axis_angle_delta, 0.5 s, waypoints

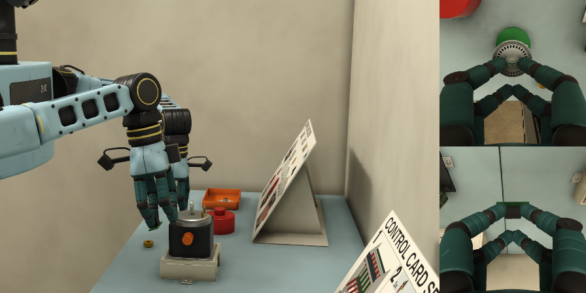R 464 -238 201, 20 0 -98, -4 100 -1, 12, tips 19 -13 130, 19 15 130, -19 5 130, -19 -5 130. L 396 193 84, 0 0 -100, 4 -100 0, 11, tips 19 13 130, 19 -14 131, -19 -6 128, -19 6 128. Base. Camera 693 -1187 513, -13 97 -19, 99 14 1

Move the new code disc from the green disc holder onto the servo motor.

right position: 0.0 0.0 0.0; gripper: 0.0; thumb: 0.0 1.6 -0.7; index: -0.4 -2.5 -1.3; middle: 0.0 -2.2 -1.4; ring: 0.0 2.2 -1.4
left position: 1.5 -5.4 10.7; rotation: 0.35 0.89 -0.29 0.2; gripper: 0.0; thumb: 0.0 -0.9 -0.4; index: 0.0 1.4 -0.5; middle: 0.0 0.7 -0.3; ring: 0.0 -0.7 -0.3
base: 0.0 0.0 0.0
